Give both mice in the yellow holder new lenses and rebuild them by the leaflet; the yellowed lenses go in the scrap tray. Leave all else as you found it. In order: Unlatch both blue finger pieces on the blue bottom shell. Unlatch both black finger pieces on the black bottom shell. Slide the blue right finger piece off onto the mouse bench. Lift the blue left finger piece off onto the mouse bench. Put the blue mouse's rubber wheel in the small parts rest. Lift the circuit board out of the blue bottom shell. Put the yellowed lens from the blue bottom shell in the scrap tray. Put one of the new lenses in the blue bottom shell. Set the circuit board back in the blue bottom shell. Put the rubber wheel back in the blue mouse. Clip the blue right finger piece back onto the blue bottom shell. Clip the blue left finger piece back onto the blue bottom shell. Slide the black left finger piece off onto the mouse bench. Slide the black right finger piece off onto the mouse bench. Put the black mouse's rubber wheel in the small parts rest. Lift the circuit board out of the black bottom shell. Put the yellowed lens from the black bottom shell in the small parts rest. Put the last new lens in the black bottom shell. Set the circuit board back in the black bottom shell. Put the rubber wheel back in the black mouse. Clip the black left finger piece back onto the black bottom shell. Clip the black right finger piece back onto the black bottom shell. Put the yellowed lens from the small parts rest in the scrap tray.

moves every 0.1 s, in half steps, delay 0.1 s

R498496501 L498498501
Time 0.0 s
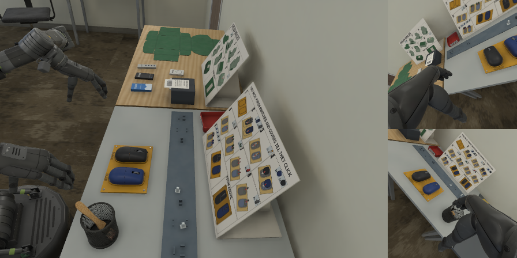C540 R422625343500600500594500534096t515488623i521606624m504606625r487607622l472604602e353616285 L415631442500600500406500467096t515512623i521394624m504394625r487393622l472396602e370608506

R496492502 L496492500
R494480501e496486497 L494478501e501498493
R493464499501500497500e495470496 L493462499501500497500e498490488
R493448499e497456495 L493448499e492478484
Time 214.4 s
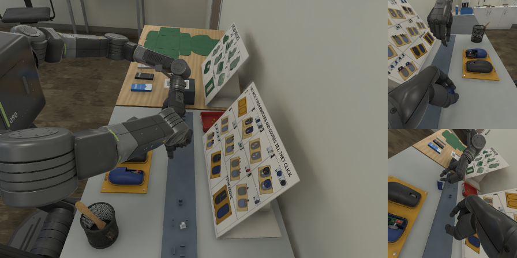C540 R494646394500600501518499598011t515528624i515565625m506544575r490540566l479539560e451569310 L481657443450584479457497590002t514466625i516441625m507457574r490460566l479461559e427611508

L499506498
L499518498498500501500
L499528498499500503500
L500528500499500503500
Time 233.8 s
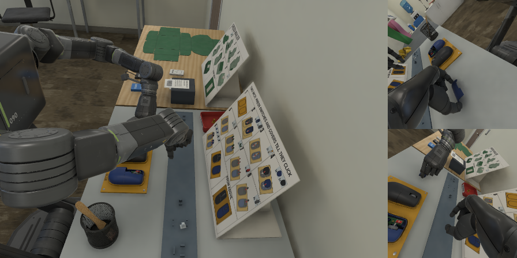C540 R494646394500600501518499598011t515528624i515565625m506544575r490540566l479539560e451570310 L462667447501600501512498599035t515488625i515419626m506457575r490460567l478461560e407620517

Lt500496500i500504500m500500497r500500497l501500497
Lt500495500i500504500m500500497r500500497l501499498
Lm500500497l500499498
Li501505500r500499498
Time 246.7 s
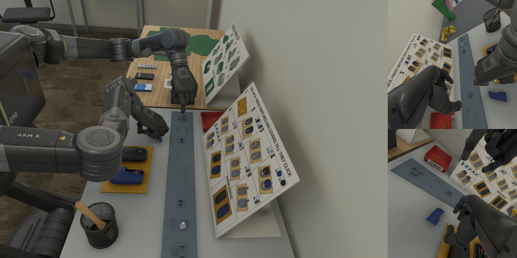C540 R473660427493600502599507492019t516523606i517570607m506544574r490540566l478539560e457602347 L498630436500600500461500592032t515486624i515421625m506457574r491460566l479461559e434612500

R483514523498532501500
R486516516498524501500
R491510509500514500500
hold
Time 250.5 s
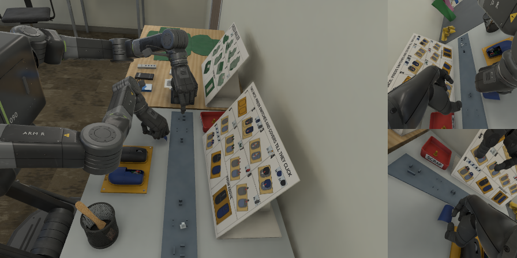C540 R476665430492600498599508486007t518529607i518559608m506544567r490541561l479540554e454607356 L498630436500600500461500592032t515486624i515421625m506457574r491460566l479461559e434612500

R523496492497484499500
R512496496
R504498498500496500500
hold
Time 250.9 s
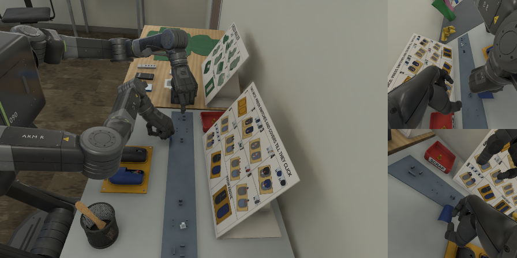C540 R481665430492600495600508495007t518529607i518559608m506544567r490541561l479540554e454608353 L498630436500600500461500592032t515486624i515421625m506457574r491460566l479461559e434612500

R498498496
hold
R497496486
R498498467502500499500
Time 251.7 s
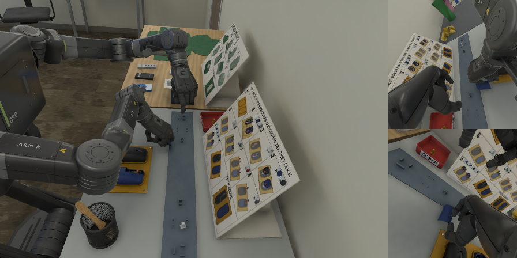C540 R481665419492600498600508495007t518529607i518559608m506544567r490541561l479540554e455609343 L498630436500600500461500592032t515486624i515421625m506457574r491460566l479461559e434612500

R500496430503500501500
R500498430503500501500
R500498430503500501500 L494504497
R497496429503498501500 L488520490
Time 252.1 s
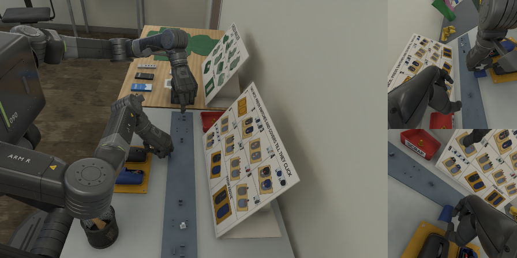C540 R481664404492600500600508496007t518529607i518559608m506544567r490541561l479540554e455609325 L498630436500600500461500592032t515486624i515421625m506457574r491460566l479461559e434612500

R496492432503498501500e486492430 L482534487
R493486438503500501500e487486437 L476538485
R490478447 L476538485
R485472454 L476540483e486516507
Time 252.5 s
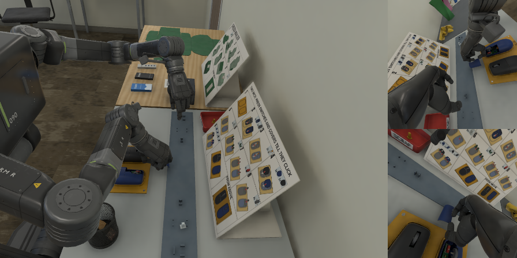C540 R480663393491600502600509496007t518529607i518559608m506544567r490541561l479540554e453607315 L494636433500600500461500592032t515486624i515421625m506457574r491460566l479461559e432615501

R478470462 L477542483
R467476472 L477540483
R461486482 L476540485
R459492490500502500500 L479536486
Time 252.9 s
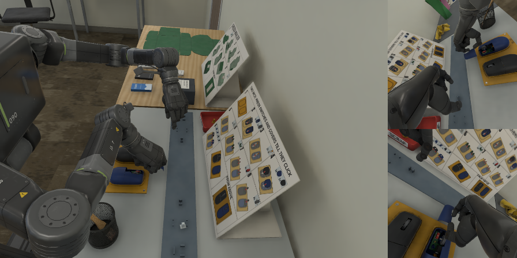C540 R475658386491600502600509496007t518529607i518559608m506544567r490541561l479540554e450605306 L490646430500600500461500592032t515486624i515421625m506457574r491460566l479461559e428620503

R466496495 L484526490
R481496499
L496502497
R497498499 L499498498
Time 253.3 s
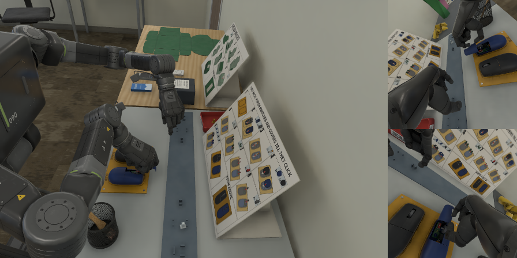C540 R471657385491600502600509495007t518529607i518559608m506544567r490541561l479540554e450606306 L488650429500600500461500592032t515486624i515421625m506457574r491460566l479461559e427622503

hold
R495498498
R480498497498500501500
R463500494
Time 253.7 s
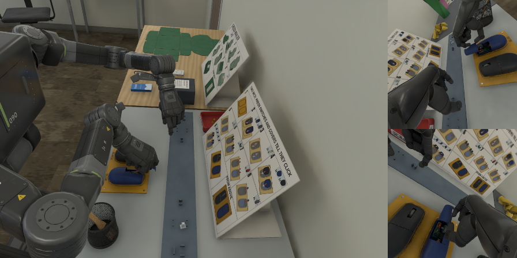C540 R470657385491600502599509495007t518529607i518559608m506544567r490541561l479540554e450605306 L488650429500600500461500592032t515486624i515421625m506457574r491460566l479461559e427622503

R454502495
R455506496e501504502
R465512498
R477516499
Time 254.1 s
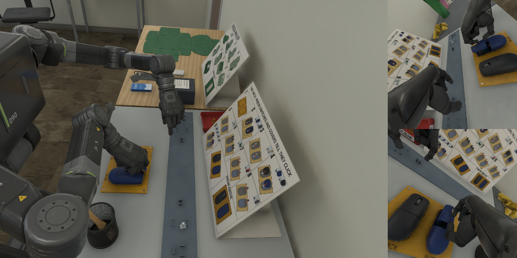C540 R461659384491600501599509495007t518529607i518559608m506544567r490541561l479540554e450607306 L488650429500600500461500592032t515486624i515421625m506457574r491460566l479461559e427622503

R486516498
R493514499
R497512499
R499508498
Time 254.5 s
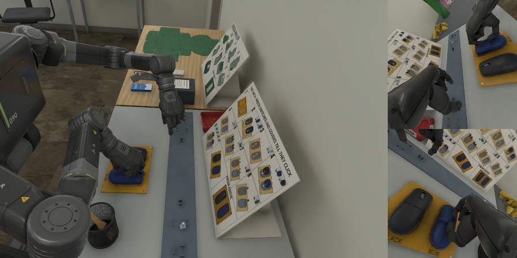C540 R460662384491600501599509495007t518529607i518559608m506544567r490541561l479540554e450609306 L488650429500600500461500592032t515486624i515421625m506457574r491460566l479461559e427622503

R499504498499498498500
hold
hold
hold
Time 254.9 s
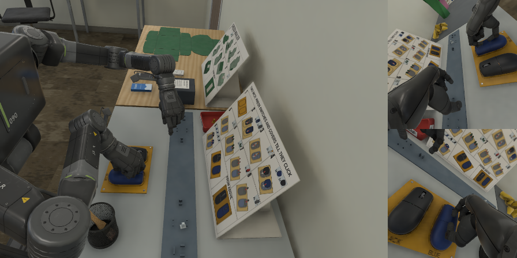C540 R460663384491600501600509496007t518529607i518559608m506544567r490541561l479540554e450609306 L488650429500600500461500592032t515486624i515421625m506457574r491460566l479461559e427622503

Ri500498499
Rt500499500i500499500
Ri500501500
Rt500498500i500502500
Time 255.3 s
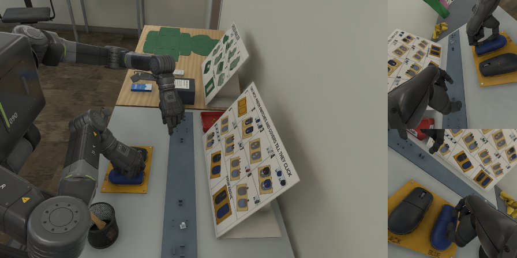C540 R460663384491600501600509496008t518528607i518559608m506544567r490541561l479540554e450609306 L488650429500600500461500592032t515486624i515421625m506457574r491460566l479461559e427622503

Rt500497500i500503500
Rt500499500i499505500m500500503r500500502l500500502
Rt500501500m500500505r500499503
Rm500500505r500499504l500500503
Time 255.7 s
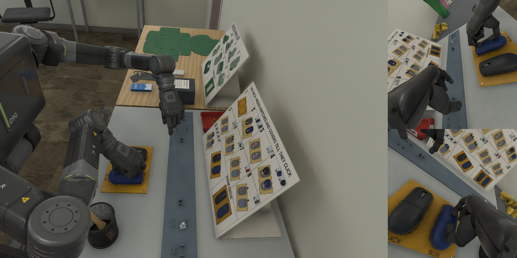C540 R460663384491600501600509496012t518526607i518564608m506543569r490541562l478540555e450609306 L488650429500600500461500592032t515486624i515421625m506457574r491460566l479461559e427622503

R497496499i500501500r500500502
R497492499m500500502r500500502l500500502
R497486499
R499482498
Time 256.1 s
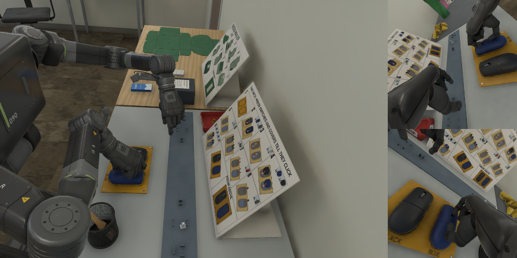C540 R460662384491600501600509496012t518528607i518566608m506543574r490540565l478540558e450609306 L488650429500600500461500592032t515486624i515421625m506457574r491460566l479461559e427622503

R502486504499504503500l501499501
R510498511499508507500
R513508516500508509500
R508514511500506509500
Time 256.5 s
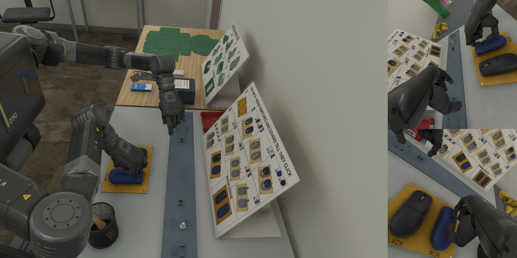C540 R461661386488599501599512493012t518528607i518566608m506543574r490540566l479539559e450608308 L488650429500600500461500592032t515486624i515421625m506457574r491460566l479461559e427622503

R503512505
R500510500
R499506498
R497506499
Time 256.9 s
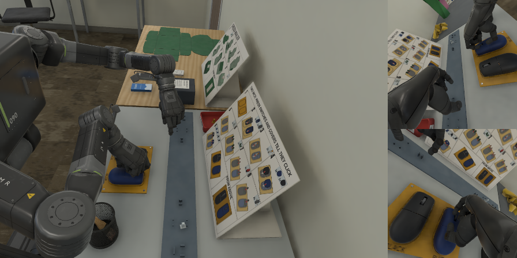C540 R462663387485599501598515491012t518528607i518566608m506543574r491540566l479539559e451610309 L488650429500600500461500592032t515486624i515421625m506457574r491460566l479461559e427622503

R497504499
hold
hold
Le502488504
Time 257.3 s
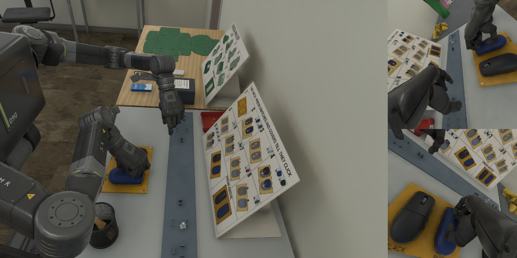C540 R462664387485599501599515491011t517528606i518566608m506543574r491540566l479539559e451610309 L488650429500600500461500592032t515486624i515421625m506457574r491460566l479461559e427622503

Le502468512
Le505454518
Le507452517
Le505452518
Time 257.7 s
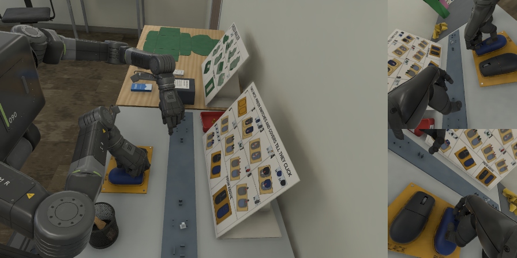C540 R462664387485599501599515491011t517528606i518566608m506543574r491540566l479539559e450610309 L488650429500600501461500592032t515486624i515421625m506457574r491460566l479461559e427617505

Rt500500501 Le505452513
Le505460509
hold
hold
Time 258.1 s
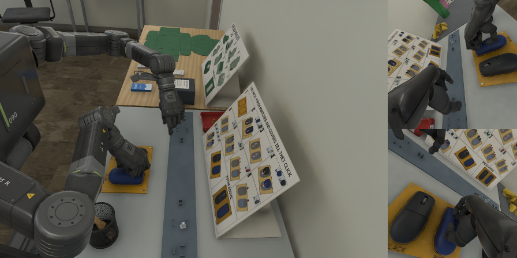C540 R462664387485599501599515491011t517528606i518566608m506543574r491540566l479539559e450610309 L488650429500600500461500592032t515486624i515421625m506457574r491460566l479461559e428608508

hold
Li500499500
Lt500505501i500495501
Lt500513501i500488501
Lt501518500i500479499
Lt501516499i500480498
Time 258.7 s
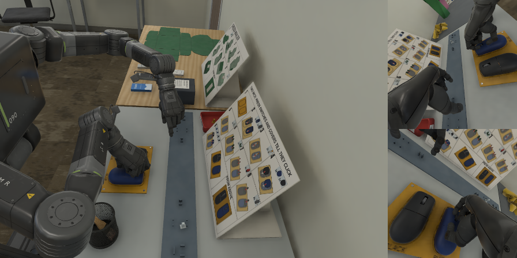C540 R462664387485599501599515491011t517529606i518566608m506543574r491540566l479539559e451610309 L488650429500600500461500592046t515495626i515411626m506457574r491460566l479461559e428607508

Lt500510499
Lt500508498
Lt500506499
Lt500504499
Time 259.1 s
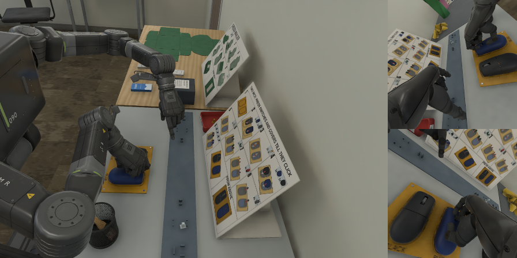C540 R462664387485599501599515491011t517529606i518566608m506543574r491540566l479539559e451610309 L488650429500600500461500592069t515509624i515395624m506457574r491460566l479461559e428607508

Rt500499502
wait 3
Lt500498501i500507502
Lt500493501i500513501
Rt500499501 Lt500488501i500515498
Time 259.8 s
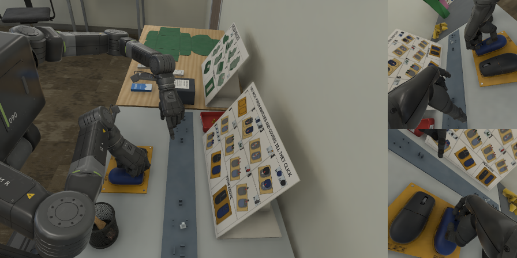C540 R462664387485599501599515491011t517529607i518566608m506543574r491540566l479539559e451610309 L488650429500600500461500592068t515511623i515399625m506457574r491460566l479461559e428607508

Lt500487501i500511494
Li500511486
Li501511485
Lt499499497i501510489
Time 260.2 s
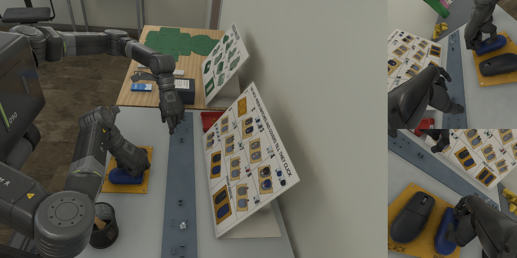C540 R462664387485599501599515491011t517528606i518566608m506543574r491540566l479539559e451610309 L488650429500600500461500592043t515497625i516421612m506457574r491460566l479461559e428607508

Lt500495493i501510496
Lt500490485i501510499
Lt501489484i501505500
Lt501490488i501504500
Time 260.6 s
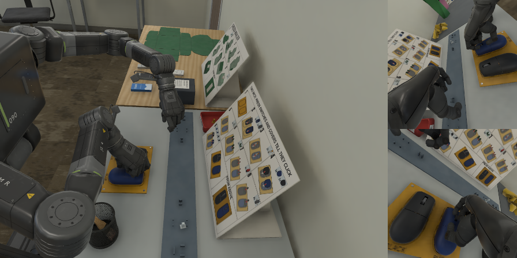C540 R462664387485599501599515491011t517528606i518566608m506543574r491540566l479539559e451610309 L488650429500600500461500592027t516486611i517432607m506457574r491460566l479461559e428607508

Lt501490495
Lt501489498i500502500
Lt500499499i500502499
Lt500495498i501509497m500500498r500500498l500500498
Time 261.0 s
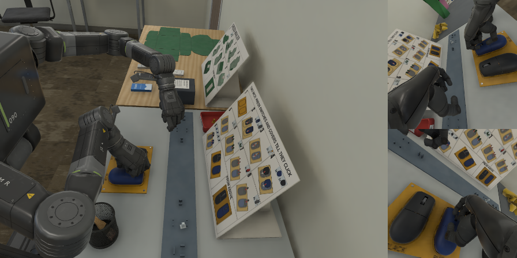C540 R462664387485599501599515491011t517528606i518566608m506543574r491540566l479539559e451610309 L488650429500600500461500592015t517475606i518434608m506457574r491460566l479461559e428607508

Rt500498501 Lt500499500i500500501m500500501r499500500l500500501
Lt501497501i500498501m500500501l500500501
Lt500500501i499498501r500500501
Lt500498500i499499500r500500501
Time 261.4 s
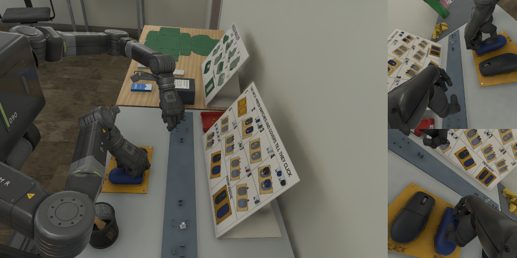C540 R462664387485599501599515491011t517528606i518566608m506543574r491540566l479539559e451610309 L488650429500600500461500592011t517472606i518435608m506457574r490460566l479461560e428607508

hold
Li500499500
R498498496 L493500495499494503500
R498494496 L486502491499486503500
R497486499t500499501 L478504484499476503500
R497480499 L471506479499468503500
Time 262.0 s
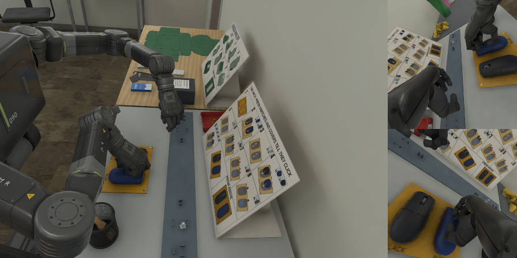C540 R462664387485599501598515491012t518527607i518566608m506543574r491540566l479539559e450610309 L487650428499600500457500590011t517472606i518435608m506457574r490460566l479461560e428607508

R501482497501494497500t500501500 L467508476500464504500
R506488490501486497500t500501499 L466508477500462504500
R514490484501476497500e490480464 L467508476500462504500e500502500
R519490481503468496500e485476454 L466508475498462505500e503504496
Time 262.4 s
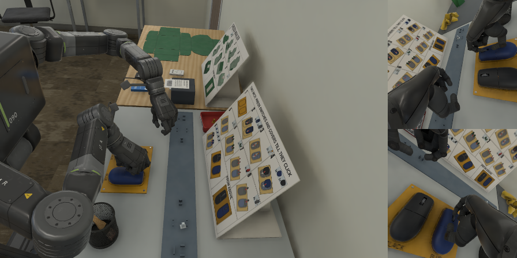C540 R462661386486599500599514495012t518528607i518566608m506543574r491540566l479539559e450609308 L481652424496600499437498578011t517472606i518435608m506457574r490460566l479461560e426608509

R520490478503462496500 L466508475498462505500e505508493
R520490478503460496500 L465510476498460505500
R520488478503460496500 L466508477500460504500
R520488478504462495500 L467508476500462504500
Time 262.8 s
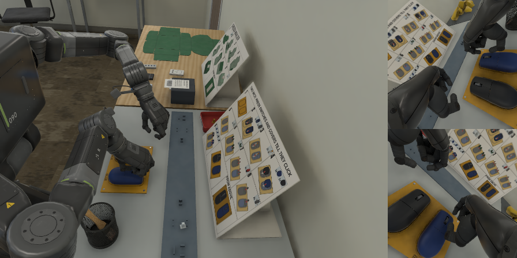C540 R467659382489599498597511523011t518528606i518566608m506543574r491540566l479539559e446603296 L474654419493600496417496556011t517472606i518435608m506457574r490460566l479461560e428610507

R520488478504462495500 L467508476498462505500
R522488477503462496500 L467508476497462504500
R520490478503462496500 L466508477499462503500
R520490478503462496500 L466510477500462504500
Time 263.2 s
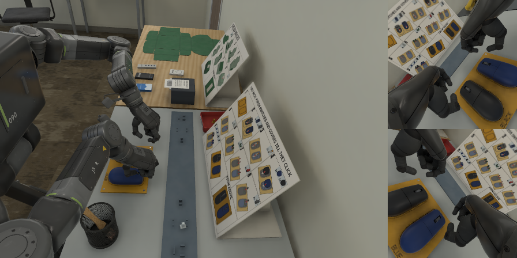C540 R471657378492600498589509545011t518528606i518566608m506543574r491540566l479539559e442601289 L468656415492599494407495535011t517472606i518435608m506457574r490460566l479461560e430614504

R520490478503460496500 L466508477498462505500
R522488477503460496500 L468508478498462505500e525522457
R520488478503460496500e483478477 L472512481500468504500
R520488478503462496500 L479514486501478502500
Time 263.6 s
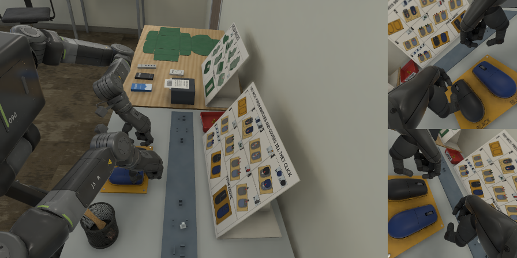C540 R476656374494600497574506567011t518528606i518566608m506543574r491540566l479539559e437599283 L462658410491599490401492510011t517472606i518435608m506457574r490460566l479461560e434619496

R521488480503462496500 L487510493501488502500
R521490480503462496500
R519490481503462496500
R518490482503464496500
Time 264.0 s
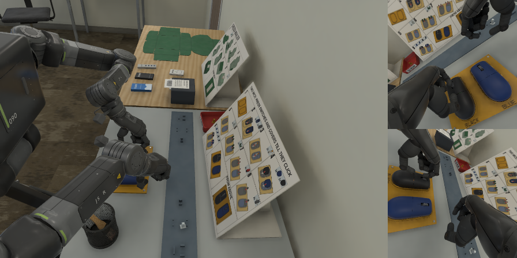C540 R480654370497600498554503584011t518528606i518566608m506543574r491540566l479539559e435596280 L459660408490599489400490499011t517472606i518435608m506457574r490460566l479461560e436622492

R513490486503472496500
R509494491501482497500
R503496496
R500498500
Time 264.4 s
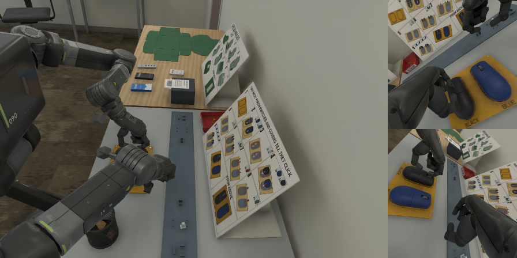C540 R484653367500600499536501593011t518528606i518566608m506543574r491540566l479539559e434596280 L459660408490599490400490499011t517472606i518435608m506457574r490460566l479461560e436622492

hold
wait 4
L499500503
R497498504
hold
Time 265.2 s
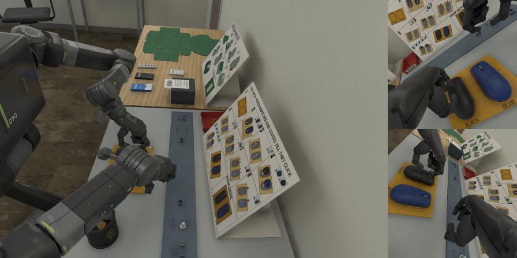C540 R484653367500600499536501593011t518528606i518566608m506543574r491540566l479539559e434596280 L459660408490599490400490500011t517472606i518435608m506457574r490460566l479461560e436622492

hold
hold
L496504502
L496510500
L496514500499500498500
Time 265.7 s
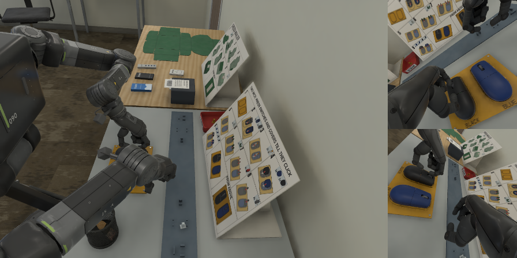C540 R484653367500600499536501593011t518528606i518566608m506543574r491540566l479539559e434596280 L459661409490599490400490500011t517472606i518435608m506457574r490460566l479461560e435623492

L498514501
hold
hold
L498502501t500500501
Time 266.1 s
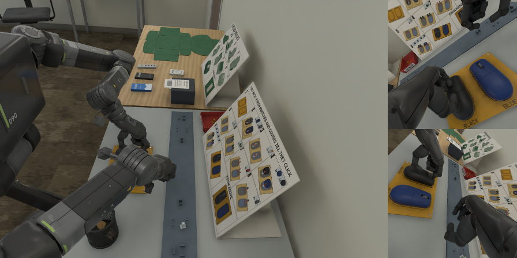C540 R484653367500600499536501593011t518528606i518566608m506543574r491540566l479539559e434596280 L459663408491599489400491500011t517472606i518435607m506457574r490460566l479461560e435624492

hold
hold
Lt501501501
Lt500495501i500504501
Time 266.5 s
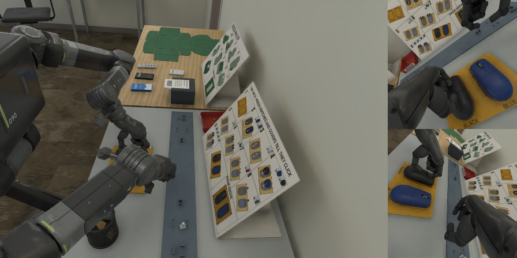C540 R484653367500600499536501593011t518528606i518566608m506543574r491540566l479539559e434596280 L459663408491599489400491500010t517471606i518435607m506457574r490460566l479461560e435624492

hold
L498500501t500496500i500504500
Lt501500500i500501500
Lt501500499i501503499m500500499r500500499l500500499
